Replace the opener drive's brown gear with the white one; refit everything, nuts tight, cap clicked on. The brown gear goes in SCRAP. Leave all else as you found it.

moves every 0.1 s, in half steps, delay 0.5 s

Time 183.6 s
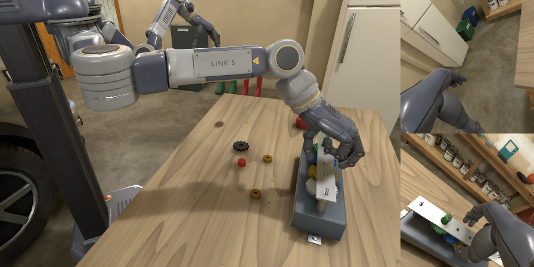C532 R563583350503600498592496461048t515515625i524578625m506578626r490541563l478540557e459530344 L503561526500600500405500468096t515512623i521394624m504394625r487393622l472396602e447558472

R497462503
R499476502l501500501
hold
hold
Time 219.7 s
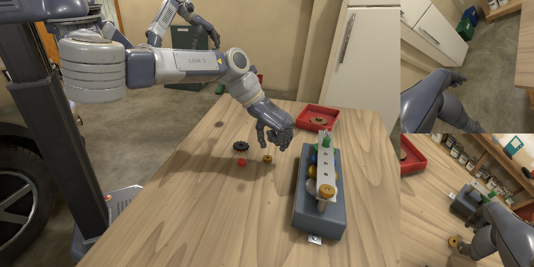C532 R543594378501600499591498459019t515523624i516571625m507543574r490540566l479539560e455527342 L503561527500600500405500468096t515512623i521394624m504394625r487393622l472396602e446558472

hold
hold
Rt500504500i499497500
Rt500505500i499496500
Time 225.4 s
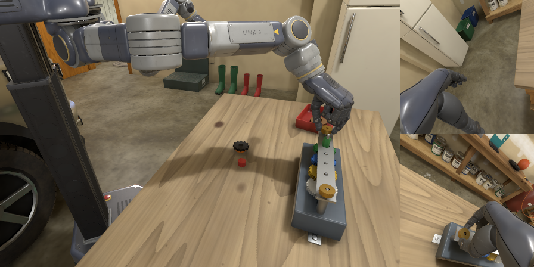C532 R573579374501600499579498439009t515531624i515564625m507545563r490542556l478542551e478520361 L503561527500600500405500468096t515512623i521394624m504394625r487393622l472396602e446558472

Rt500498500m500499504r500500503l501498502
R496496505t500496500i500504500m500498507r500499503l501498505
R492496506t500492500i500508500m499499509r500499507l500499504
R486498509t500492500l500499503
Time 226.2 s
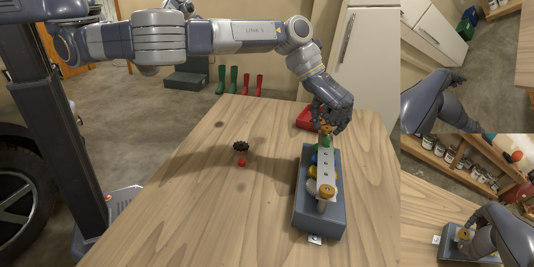C532 R573579374501600499575498434016t515525624i515569625m507543566r490541558l479540553e479520362 L503561526500600500405500468096t515512623i521394624m504394625r487393622l472396602e447558472

R460500497500496500500i500495500l500500501
R474498512500496500500i500494499
R495498527i500498500
R511500536500496500500i499500500
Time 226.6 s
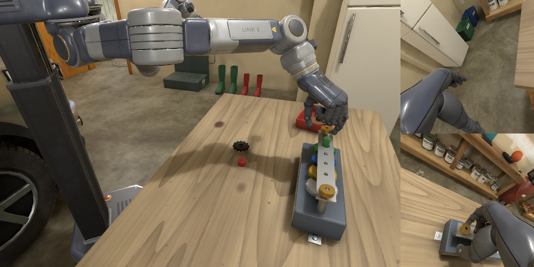C532 R571579376501600499575498434028t515518624i515578625m506543574r490541564l478539558e478519360 L503561526500600500405500468096t515512623i521394624m504394625r487393622l472396602e447558472

R525500538i500501500e529500531
R537500540503494500500
R539502526502492501500i501509501
R525506495i500509501
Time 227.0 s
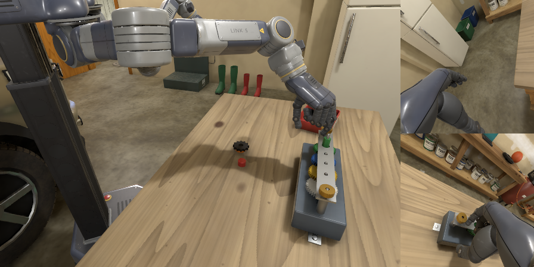C532 R564579376502600499577498436028t515517624i515576625m506544574r490541565l479539559e473518356 L503561526500600500405500468096t515512623i521394624m504394625r487393622l472396602e447558472

R501498472500496500500i500503500
R479494460500496497500i500499500
R466494463500496497500
R459496465500498500500i498495500
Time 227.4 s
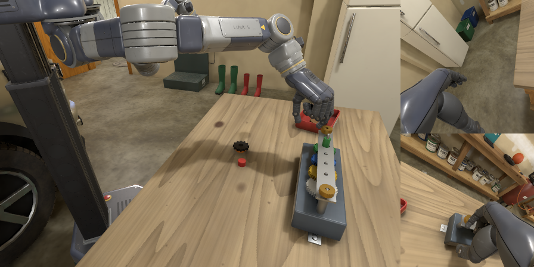C532 R567578383502600499578498437025t515517624i515570624m506543574r490541566l479539559e478518361 L503560526500600500405500469096t515512623i521394624m504394625r487393622l472396602e446558472

R464496487500498500500i498489500
R475496510500498500500i499492500e494494495
R495498527499496502500i500499500e509492511
R510500538
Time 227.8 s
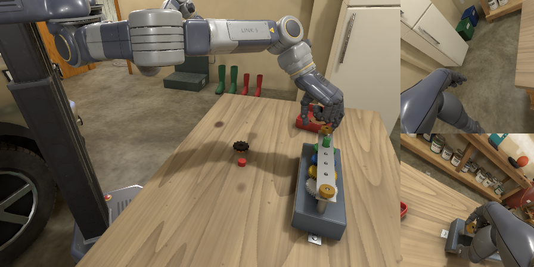C532 R571580380502600499580498440030t515517624i517581625m506544574r490541566l479539559e477520359 L504561527500600500405500468096t515512623i521394624m504394625r487393622l472396602e446558472

R523500538500496500500
R534500540i501504500
R533502520500494500500i501509501
R521504494500496500500i500509501
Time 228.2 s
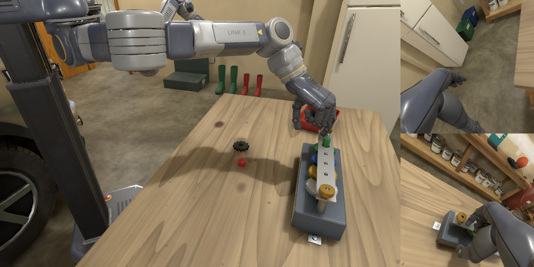C532 R564579375502600499581498442028t515517624i515575626m506544574r490541566l479539559e471519354 L503561526500600500405500469096t515512623i521394624m504394625r487393622l472396602e446558471

R502498473501496498500i500502500
R483494461i499499500
R472494462500496500500e473492474
R463496463
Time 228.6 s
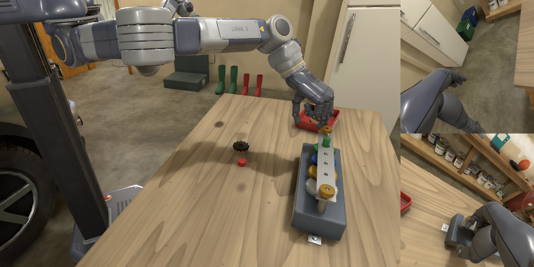C532 R567579382502600499583498444025t515517624i515570625m506544574r490541566l479539559e476519359 L503561526500600500405500468096t515512623i521394624m504394625r487393622l472396602e447558472

R462496483500498500500i498489499
R473498506i500491499
R492498525500498500500i500498500
R507500538499496502500i500501500
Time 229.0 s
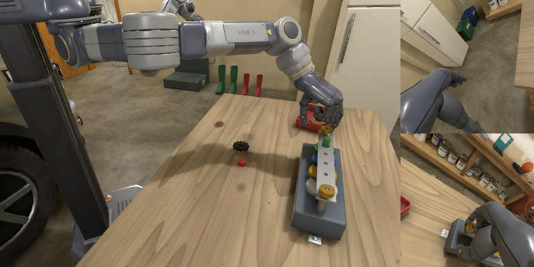C532 R570580380502600500585498447030t515517624i517581626m506544574r490541566l479539559e475520357 L504561527500600500405500468096t515512623i521394624m504394625r487393622l472396602e447558472

R520500541
R530500542501494498500i501504501
R531500522i501509501
R522502496500496500500i500508501
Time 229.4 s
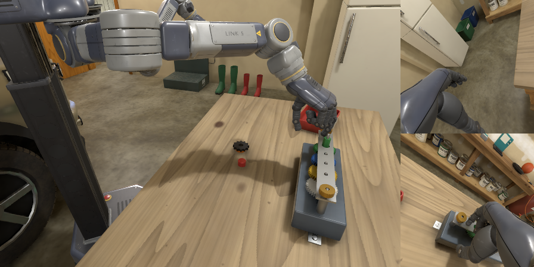C532 R563579375502600500585498448028t515517624i514575625m506544574r490541566l479539559e470519352 L503561526500600500405500469096t515512623i521394624m504394625r487393622l472396602e446558471

R505498476500496500500i500502500
R487494463500496500500i499499500e485498484
R474494459e476496476
R466496457498500499500e467494471
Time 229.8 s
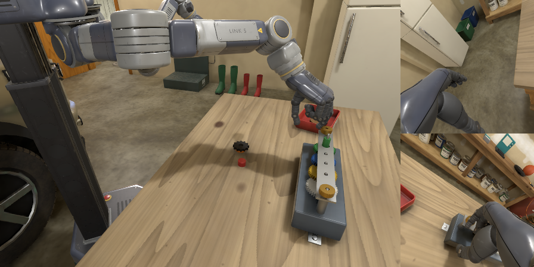C532 R566579382502600499587498450025t515517624i515571624m506543574r490541566l479539559e474520357 L503561526500600500405500468096t515512623i521394624m504394625r487393622l472396602e446558472

R463498478500498500500i498490499
R470498503500496500500i500492499
R489498525i500498500
R506498539500498500500
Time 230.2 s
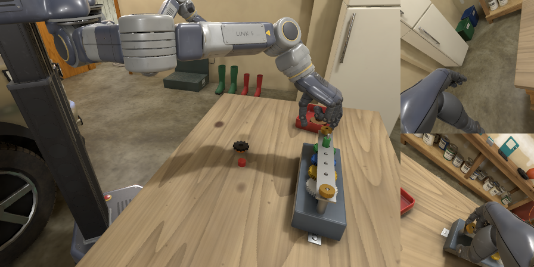C532 R570580380501600500589499453030t515517624i517580626m506544574r490541566l479539559e474520356 L504561527500600500405500468096t515512623i521394624m504394625r487393622l472396602e446558472

R517498544500496500500
R526498544i501503501
R530500526500494500500i501508501
R523502498i500508501
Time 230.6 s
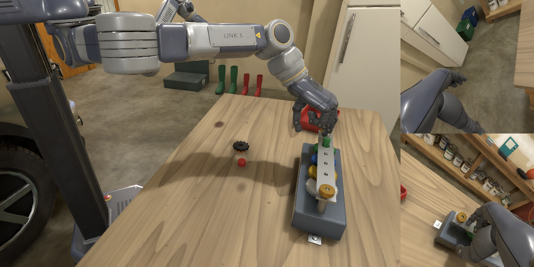C532 R563579374502600499589498455028t515517624i514576625m506544574r490541566l479539559e468519351 L503561526500600500405500469096t515512623i521394624m504394625r487393622l472396602e447558471

R507498474500496500500i500502500
R493496462501496498500e488500487
R490496472
Ri498498499
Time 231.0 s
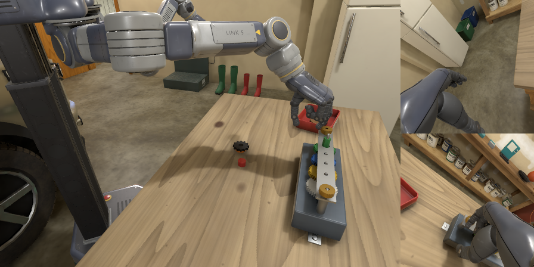C532 R566579381502600499590498456025t515517624i515570625m506543574r490541566l479539559e472520355 L503561526500600500405500468096t515512623i521394624m504394625r487393622l472396602e447558472

Ri498493499
Ri498491499
Ri498490499
Ri499489499
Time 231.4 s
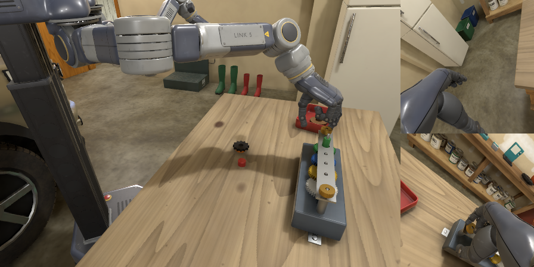C532 R570579379502600500592498460029t515517624i517578626m506544574r490541566l479539559e473521355 L504561527500600500405500468096t515512623i521394624m504394625r487393622l472396602e447558472

Ri500488499
Ri501487499
Ri501486499
Ri502485499
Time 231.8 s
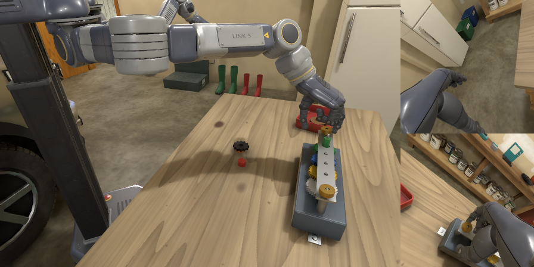C532 R569579377502600500591498460031t515517624i515583625m506544574r490541566l479539559e472521354 L504561526500600500405500468096t515512623i521394624m504394625r487393622l472396602e446558471

Ri502484499
R490498502i502484499
R481498494i502483498
R469498481499498502500i502483498
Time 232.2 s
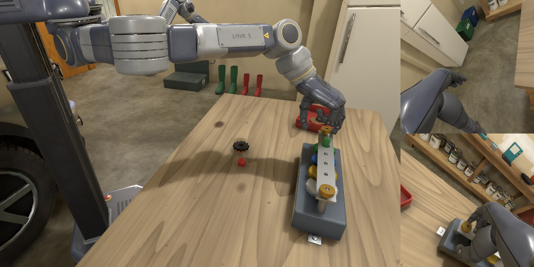C532 R569579376502600499591498459031t515517624i513582625m506544574r490541566l479539559e472521354 L504561526500600500405500468096t515512623i521394624m504394625r487393622l472396602e446558472

R465498485i502482498
R472498505i502487498
R486498522500498500500i500503500
R498500536i499511501
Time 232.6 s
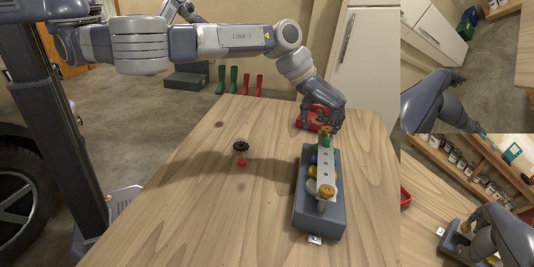C532 R569579376502600499591498459030t515517624i514580626m506544574r490541566l479539559e471520354 L504561526500600500405500468096t515512623i521394624m504394625r487393622l472396602e446558472

R511500542i498512501e524498521
R520498538500498500500i499509501e530498526
R524498524i499510501e527504524
R523500501i499509501e520506517
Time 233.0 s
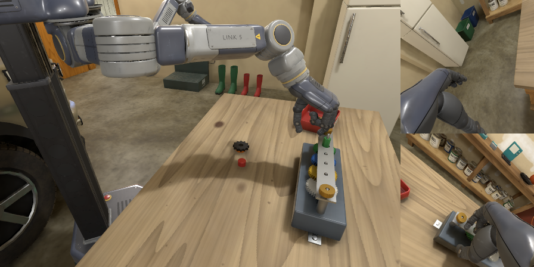C532 R564579373502600499592498460022t515517624i516564624m506544574r490541566l479539559e467520350 L503561526500600500405500468096t515512623i521394624m504394625r487393622l472396602e446558472

R511500481i500503500
R496496465501498498500
R481496457i500499500
R471498451
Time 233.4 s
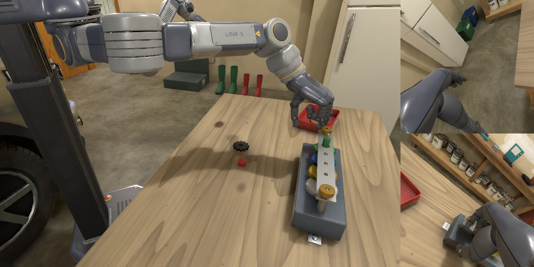C532 R566579381501600499592498461025t515517624i515570624m506544574r490541566l479539559e471520353 L503561526500600500405500468096t515512623i521394624m504394625r487393622l472396602e446558472

R466498465499502502500i498492500
R469496497i499490500
R483496522498498499500i499497500
R499498541i500499500e515492513
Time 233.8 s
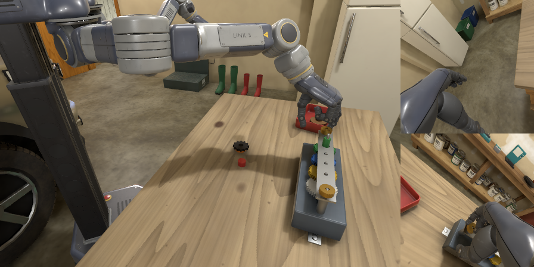C532 R569580379502600500593498463029t515517624i517578625m506544574r490541566l479539559e472521354 L504561527500600500405500468096t515512623i521394624m504394625r487393622l472396602e446558472

R512500545i500501500
R522498545
R529498533503496500500i501507501
R524502505i500508501
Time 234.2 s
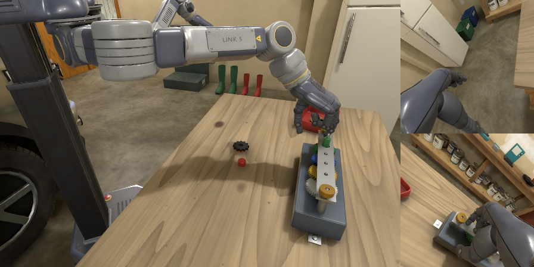C532 R564579372501600500593499463028t515517624i515577625m506544574r490541566l479539559e466521349 L503561526500600500405500469096t515512623i521394624m504394625r487393622l472396602e446558471

R510500479500498500500i500503500
R497496463i500499500
R484496457
R473496452497500500500e474498478
